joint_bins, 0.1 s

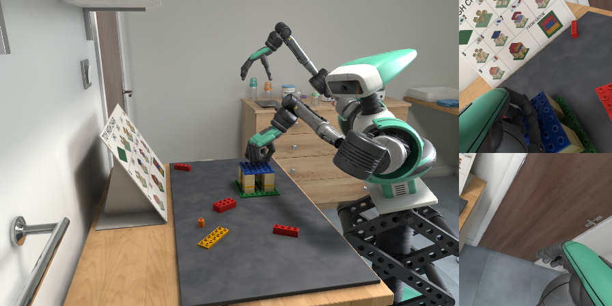R joints 143 54 -76 87 -92 103 -148, 541 -278 311, 0 -1 -100, 100 0 0, 96, tips 15 -12 123, 21 106 124, 4 106 125, -13 107 122, -28 104 102. L joints 138 65 -96 131 77 -93 82, 482 206 91, -1 0 -100, -95 -32 1, 0, tips 19 -42 104, 21 -53 105, 7 -44 69, -10 -40 61, -21 -40 55. Torso joints 120. Base. Camera 390 1316 513, 16 -93 -32, -99 -17 -1

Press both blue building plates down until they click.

128 128 128 128 128 128 128 255 128 128 128 128 128 128 128 128 128 128 128 128 128 128 128 128 128 128 128 128 128 128 1 128 128 128 128 128 128 128 128 128 128 128 128 128 128 128 128 128 128 128
